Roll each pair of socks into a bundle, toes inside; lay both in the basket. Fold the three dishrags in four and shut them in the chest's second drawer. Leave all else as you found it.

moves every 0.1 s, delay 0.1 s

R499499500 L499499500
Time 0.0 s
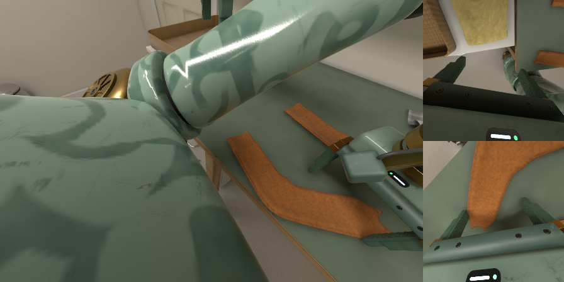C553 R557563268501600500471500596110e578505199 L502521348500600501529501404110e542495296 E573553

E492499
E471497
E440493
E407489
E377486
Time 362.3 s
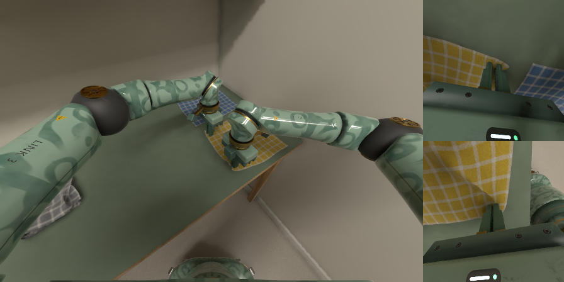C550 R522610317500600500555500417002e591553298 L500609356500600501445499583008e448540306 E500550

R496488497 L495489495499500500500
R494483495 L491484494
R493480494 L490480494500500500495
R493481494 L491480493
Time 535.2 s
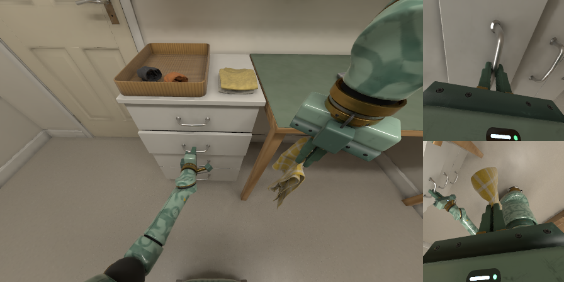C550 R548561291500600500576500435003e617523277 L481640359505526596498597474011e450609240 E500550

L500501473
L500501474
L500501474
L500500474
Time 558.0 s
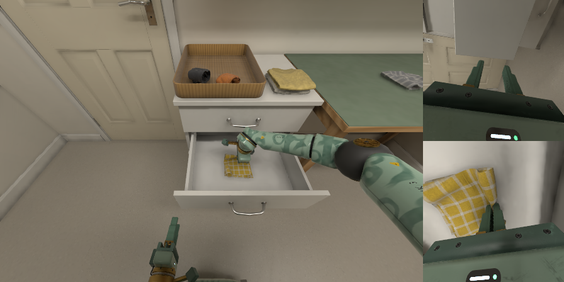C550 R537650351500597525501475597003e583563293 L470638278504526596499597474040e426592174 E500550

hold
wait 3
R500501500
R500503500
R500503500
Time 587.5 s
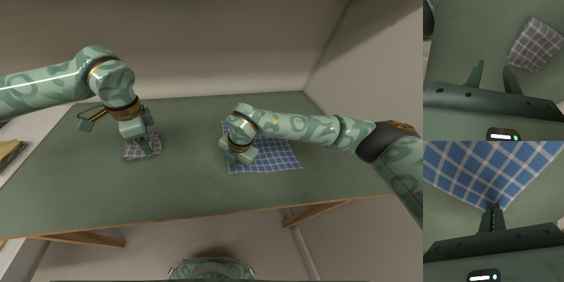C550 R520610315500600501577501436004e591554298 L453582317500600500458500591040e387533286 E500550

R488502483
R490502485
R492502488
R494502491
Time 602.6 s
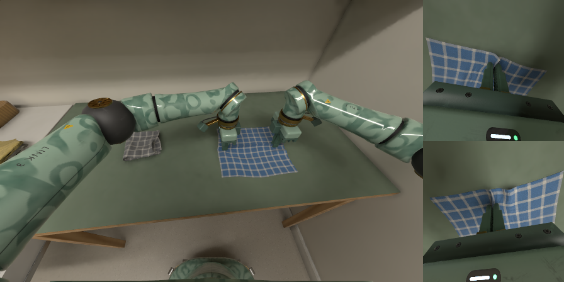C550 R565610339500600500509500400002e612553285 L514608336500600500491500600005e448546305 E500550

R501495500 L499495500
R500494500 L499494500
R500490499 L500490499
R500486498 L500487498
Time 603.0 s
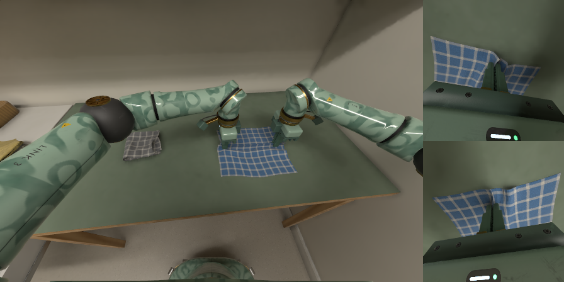C550 R565608339500600500508500400002e612552285 L514606336500600500491500600002e448545306 E500550

R500485498 L500485498
R500485498 L500484499
R500485498 L500485498
R501486498 L500486498
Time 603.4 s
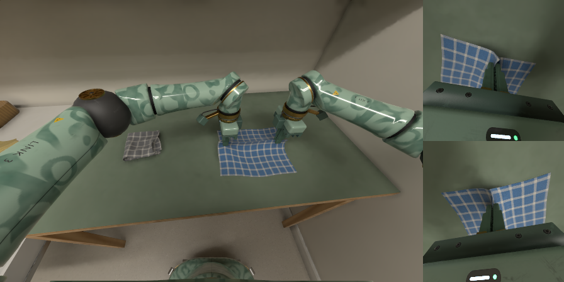C550 R565602339500600500508500400002e613549285 L514601336500600500491500600002e448541306 E500550

R500491499 L500491499
hold
R500499500
L499499499
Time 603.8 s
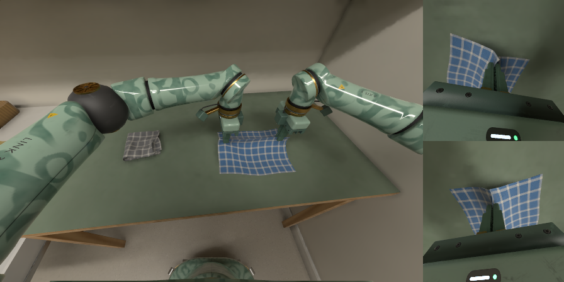C550 R565598338500600500508500400002e613547285 L514597335500600500491500600002e447539306 E500550

hold
hold
L500500500
R500499500 L500499500
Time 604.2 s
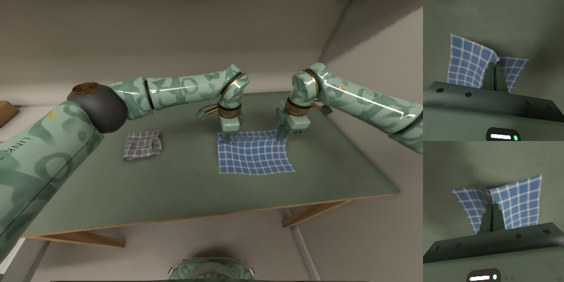C550 R565598339500600500508500400002e613547285 L514597335500600500491500600002e447539306 E500550

R500493500501499500500 L501494498500499500500
R500487501501498500500 L501487496500498500500
R500484501500497500500 L501484495500498500500
R499484501500497500500 L502484495500498500500
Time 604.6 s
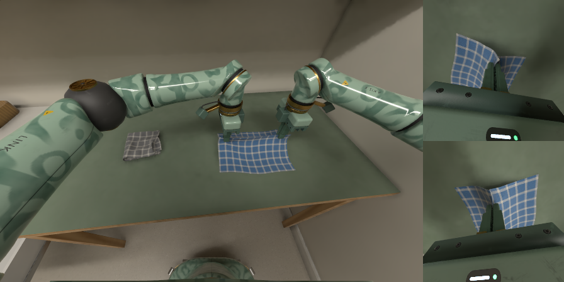C550 R566595339500600501510501401002e613545285 L514593335500600500489500599002e447537306 E500550

R499484501500498500500 L502484496500498500500
R500483501500497500500 L502484495500497500500
R500483501500496500500 L502484493500496500500
R500484501500494500500 L503484492500495500500
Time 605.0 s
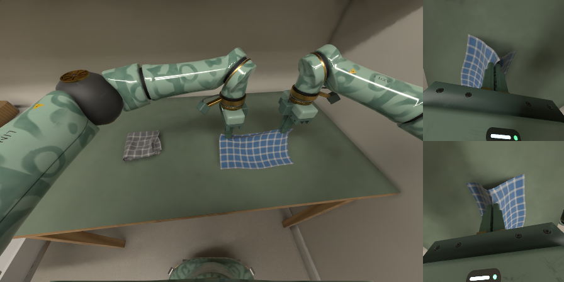C550 R565588340500600500514500401002e613542286 L515587333500600500485500599002e447534306 E500550

R501484501500494500500 L503484491499494500500
R501484502500494500500 L503483490499493500500
R501484502500493500500 L503483490500494500500
R500484501500493500500 L503484490500494500500
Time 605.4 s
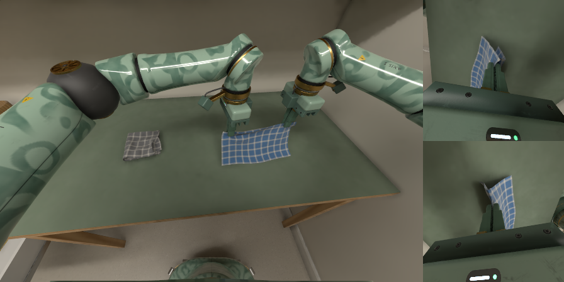C550 R566582341500600500523500403002e613537287 L517580329500600500477500597002e447530306 E500550

R500486500501493500500 L504487490500493500500
R500489500501493500500 L504489489500493500500
R501490501500493500500 L504490489500493501500
R500491501500493500500 L504490489500493501500
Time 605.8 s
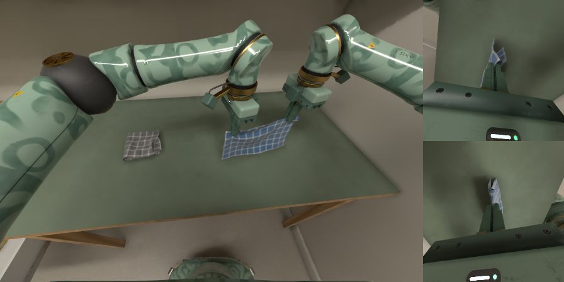C550 R566576341500600501533501406002e613534287 L518575325500600500468500595002e448527306 E500550

R500491500500493499500 L505491489500493500500e502500499
R500491500500493500500 L504491489500493500500e504502500
R500493500 L503494493e503500500
hold
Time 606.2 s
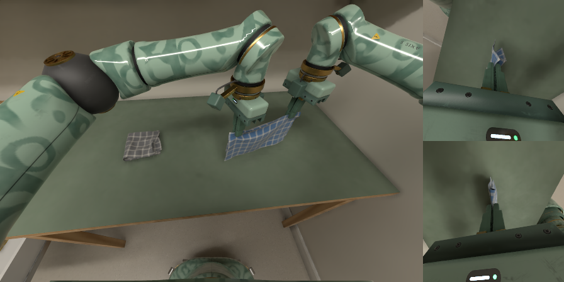C550 R566573342500600500542500409002e612531287 L520572321500600500458500591002e449526306 E500550

hold
hold
hold
hold
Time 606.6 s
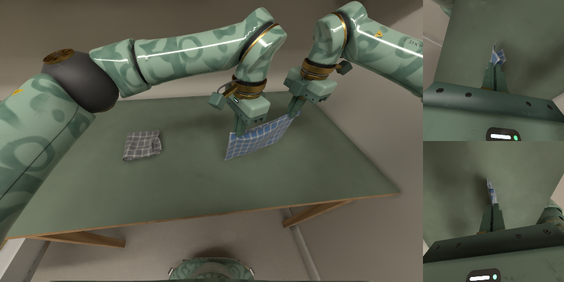C550 R566572342500600500542500409002e612531287 L520571320500600500458500591002e449526306 E500550

hold
hold
hold
hold
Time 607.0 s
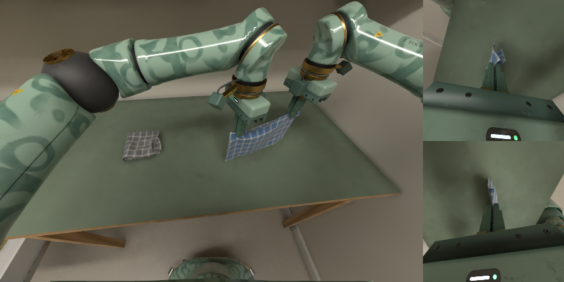C550 R566572342500600500542500409002e612531287 L520571320500600500458500591002e449526306 E500550

hold
hold
hold
hold
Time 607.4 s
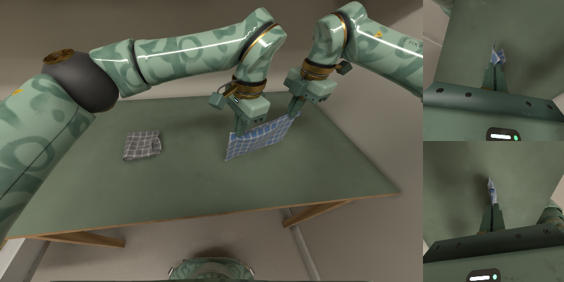C550 R566572341500600500542500409002e612531287 L520571320500600500458500591002e449526306 E500550

hold
hold
hold
hold
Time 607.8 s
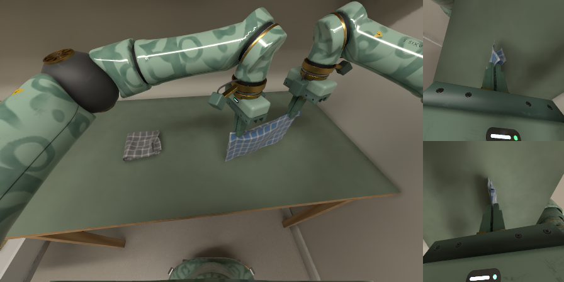C550 R566572342500600500542500409002e612531287 L520571320500600500458500591002e449526306 E500550

hold
hold
R498503502 L498503501
R497507505500499499500 L497507504500499499500
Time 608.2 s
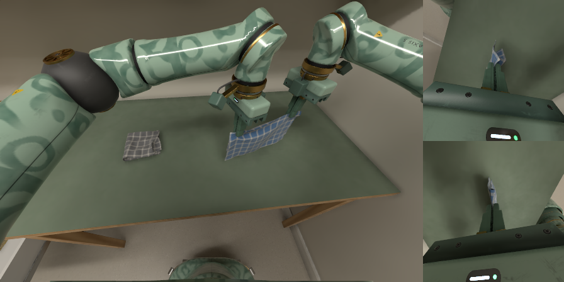C550 R566572342499600500542501409002e612531287 L520571321500600500458500591002e449526306 E500550

R496510506 L496509506
R496509506 L495509506
R496508508 L495508507
R495507510 L495507510
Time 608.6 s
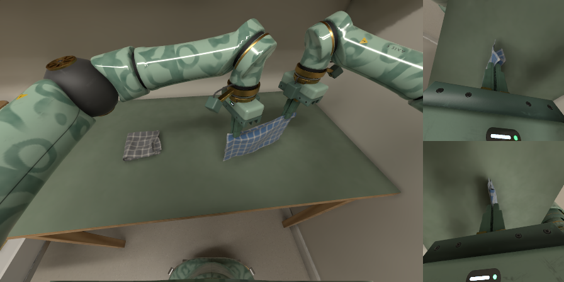C550 R565576344500600500543500410002e610532289 L518575323500600500458500591002e448528306 E500550

R494507511 L494507511
R494507511 L494508511
R494507511 L495508511
R494508512 L495508511
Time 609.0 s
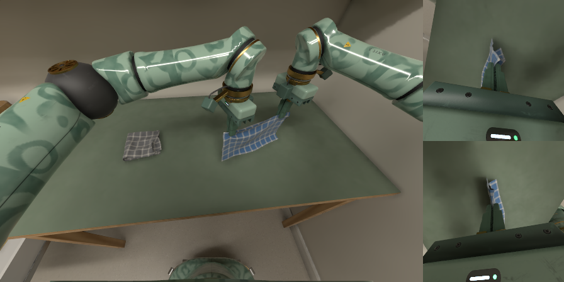C550 R562580349500600500543500410002e606534292 L516579328500600500458500591002e447530306 E500550

R495508511 L494508510
R495508510 L494508510
R495508509 L495508510
R495509509 L495509509
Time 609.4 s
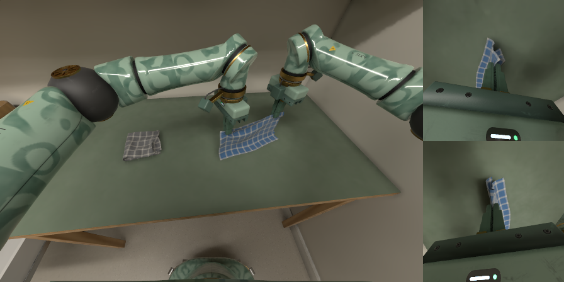C550 R560584354501600500543500410002e602535295 L514582333500600500458500591002e446532306 E500550

R495509509 L495510509
R495509509 L495509509
R495509509 L496509509
R495509510 L496509509
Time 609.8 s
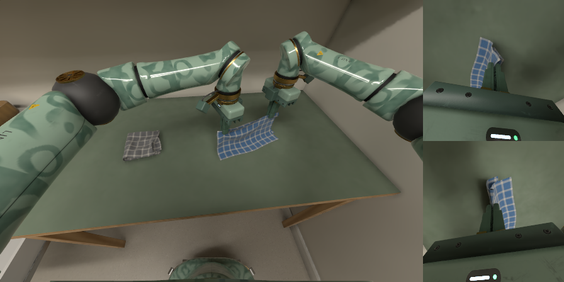C550 R558588358501600500543500410002e597537297 L512586337500600500458500591002e445534307 E500550

R495510510 L495511510
R495512510 L495512510
R494513510 L495513510
R495513511 L495513510
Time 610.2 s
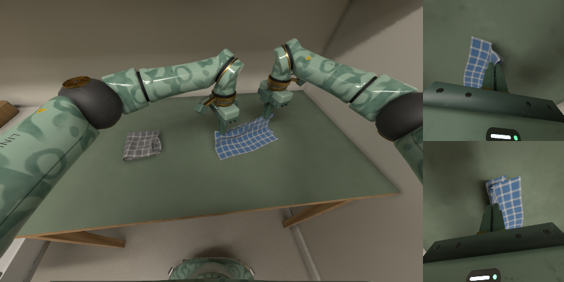C550 R556593362501600500543500410002e592539300 L510591341500600500458500591002e446536306 E500550

R495512510 L494513510
R495513510 L495513510
R495513510 L495513510
R494513511 L495514510
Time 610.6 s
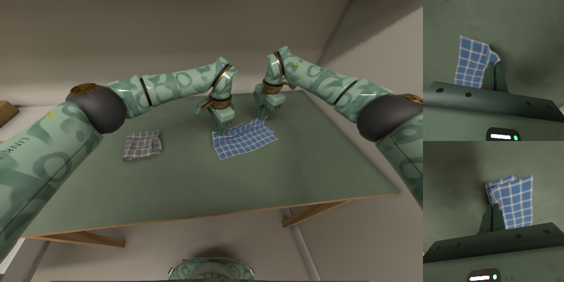C550 R554598367501600500543499410002e586542302 L508597346500600500458500591002e446539306 E500550

R494512510 L495513510
R495512509501500500500 L495512509
R497508506 L497507506
hold
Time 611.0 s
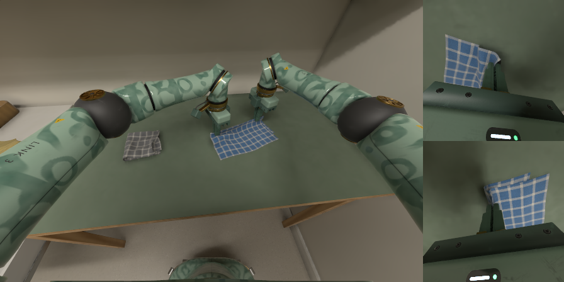C550 R552604371501600500543500410002e579544304 L506602350500600500458500591002e448542306 E500550

hold
hold
hold
R499500502501500501500 L499501502501500500500
R498502505 L497503504502500501500
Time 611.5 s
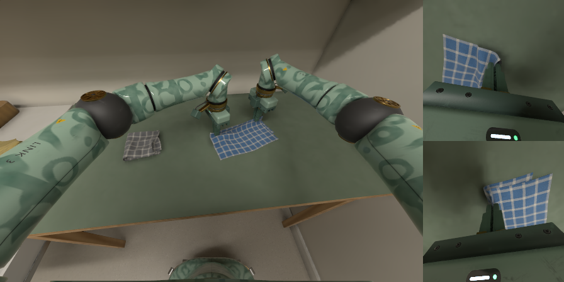C550 R552604371501600501543500410002e578545304 L506603350500600500458500591002e448543306 E500550

R497503506502501502500 L497504506502500501500
R497502506 L497503506502500501500
R497502506502500501500 L497503506503499501500
R496502507503500501500 L496503506503499502500
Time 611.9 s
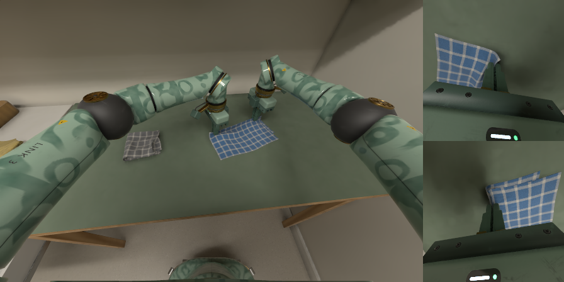C550 R551605374498600502542503409002e576545304 L505604352499600502458498591002e449543306 E500550

R496502508503500501500 L495502507503500502500
R496502509503500502500 L496501509503500501500
R495501510503500502500 L495501510503500501500
R495501510504500501500 L495501509503500501500
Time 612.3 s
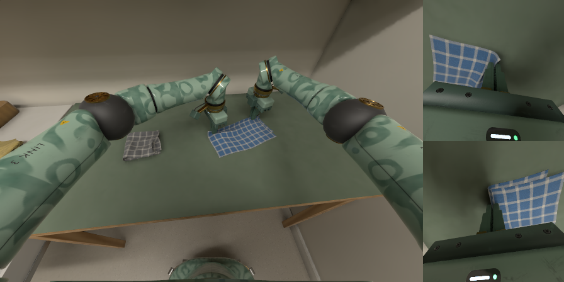C550 R549606377497600506542507410002e572546305 L503605356497600507458493590002e449543306 E500550

R495500510504500501500 L496501509503500502500
R496501509503500501500 L496501509503500502500
R497500505502500501500 L497500506
hold
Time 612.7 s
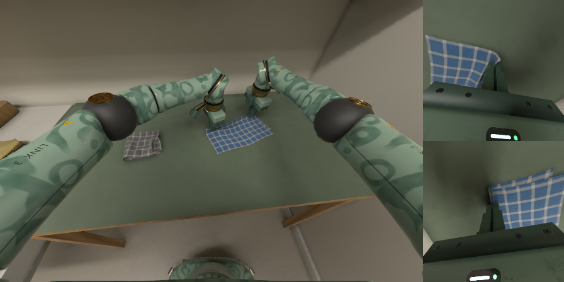C550 R548607381495599510542511410002e566546305 L502606360495599510458489590002e451543305 E500550

R500499500 L499499500501500500500
L500499499
hold
hold
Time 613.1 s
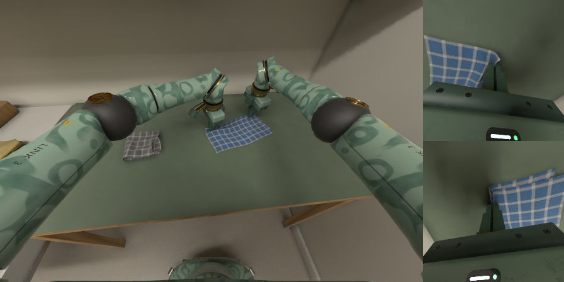C550 R547607382495599511542512410002e566546305 L501606361495599511458487590002e450543306 E500550

hold
hold
R500499499500500500510 L501499498500500500510
R501498498500500500514 L501498498500500500514
R501497497 L501497498
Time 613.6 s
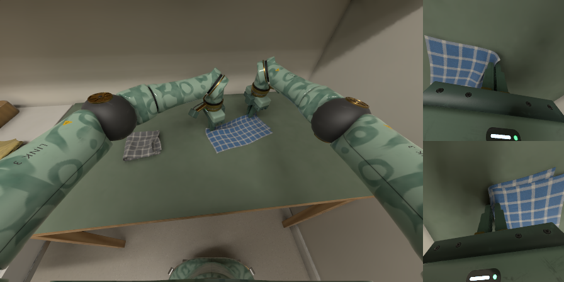C550 R547607382495599511542512410016e566546305 L501606360495599511458488590015e450543306 E500550

R501497497500500500508 L501497497500500500508
R501498497 L501498497
R501498498500500500508 L501498497500500500508
R501498498 L501498497
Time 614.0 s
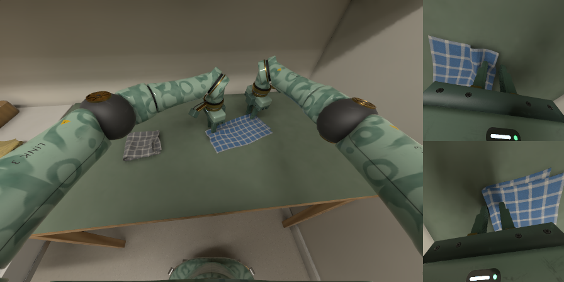C550 R548606381495599511542512410032e569546305 L502605360495599511458488590032e450543306 E500550

R501497498500500500508 L501497497499500500508
R501497497 L501497497
R501497497
R501500497 L501501498
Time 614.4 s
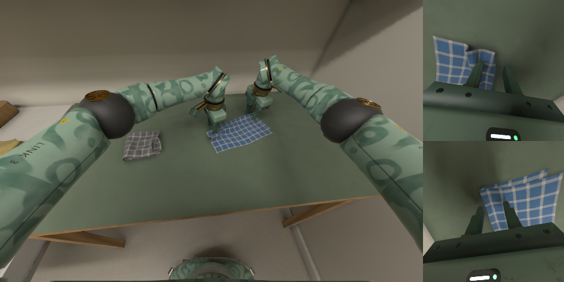C550 R548605380495599511542512410040e571546305 L502604358495599510458488590040e450542306 E500550

R501504497 L501504497
R501506497 L501506497
R501505498 L501505497
hold
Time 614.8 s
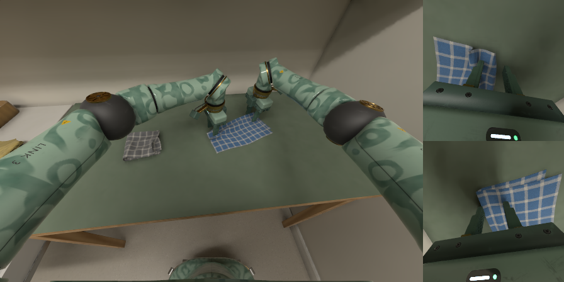C550 R549607379495599511542512410040e573547304 L503606358495599510458489590040e449543306 E500550

R500500499
L500500500
hold
hold
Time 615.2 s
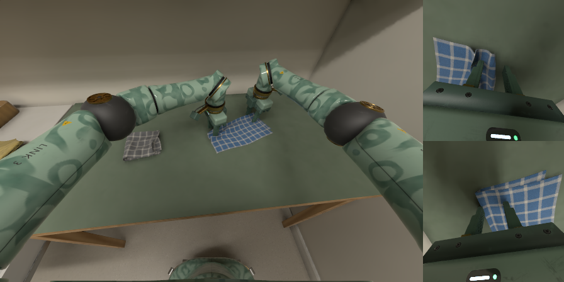C550 R549608379495599511542512410040e573547304 L503607358495599510458488590040e450544306 E500550

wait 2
R499500500
hold
R500501499 L499500500
R500501499 L500501500
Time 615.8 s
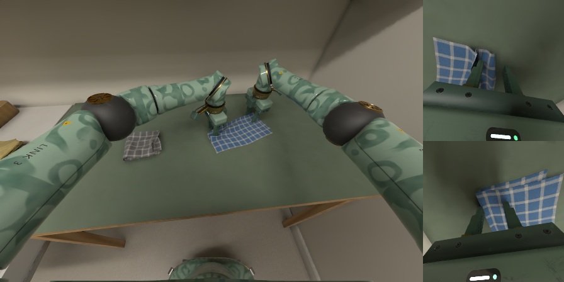C550 R548608379495599511542512410040e573547304 L503607358495599510458488590040e450544306 E500550

R500501500 L500501499
R500502500
hold
R500501499 L500501500
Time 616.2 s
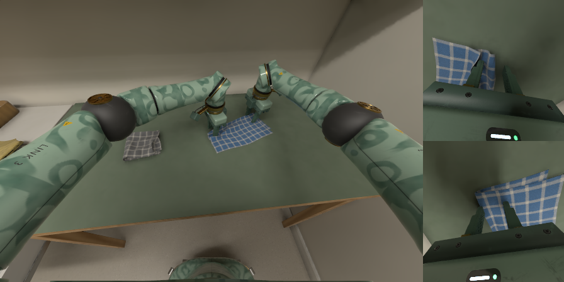C550 R549609379495599511542512410040e573548304 L503607357495599510458488590040e450544306 E500550

L499501502501500500500
L498500504
L497500505
R500502500 L498499505501500501500
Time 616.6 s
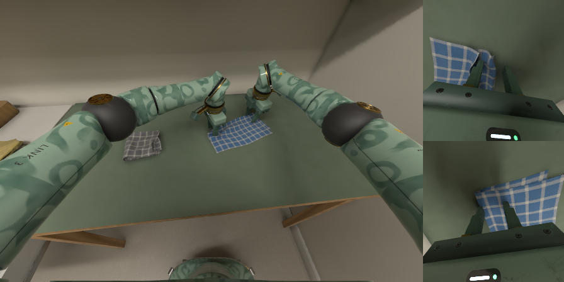C550 R548609379495599511542512410040e573548304 L502607359495599511458488590040e450544306 E500550

L498499506
R500501500 L498500506
R500501501 L498500506501500500500
R499500502501500501500 L498500505502500500500
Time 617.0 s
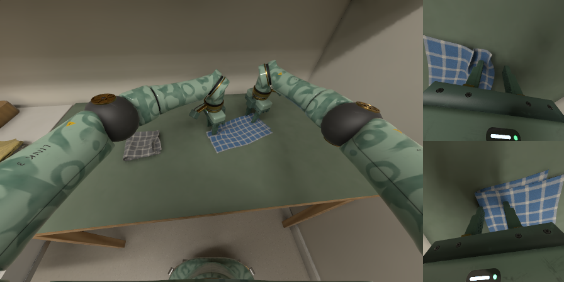C550 R548609379495599511542512410040e572548305 L501607361494599511458487590040e451544305 E500550

R499500504502500501500 L497500506
R499501504502500501500 L497500506
R499501504502500501500 L498500506501500501500
R499500504502500501500 L498500505
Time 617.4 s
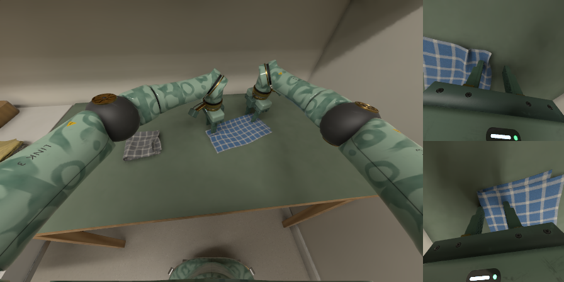C550 R548609381494599512541514410040e572548305 L500607363494599513458486590040e452544306 E500550

R499501505502500501500 L498500505
R498501505502500501500 L498499505501500500500
R498500504503500501500 L498499505502500500500
R499500504 L498500505
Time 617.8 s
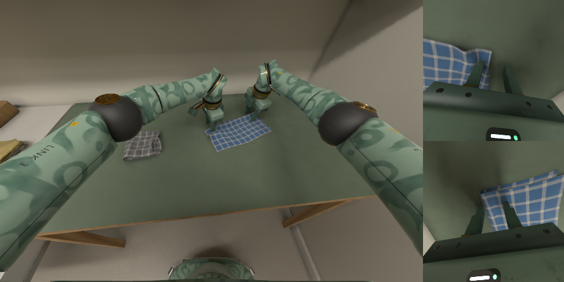C550 R548608382493599515541516410040e571548305 L500607365494599514458485590040e453544305 E500550

R499500504502499501500 L498501505
R498500504502499501500 L498501505501500501500
R498500504502500501500 L498501506
R499501504502500500500 L498500505
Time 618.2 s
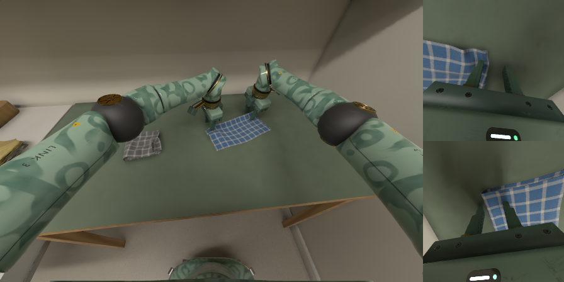C550 R547608384492598517542519411040e570548305 L499607367493599515458483589040e454544305 E500550

R500501503502500500500 L498500503
L499500502501500500500
L500500501
hold
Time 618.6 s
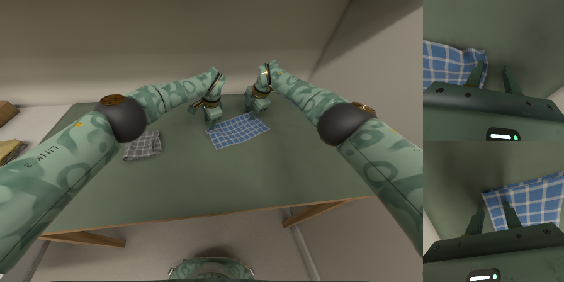C550 R547608385492598519542520411040e570548305 L499607368493598516458483589040e456544305 E500550

R500501501
hold
hold
R500495500 L500495500
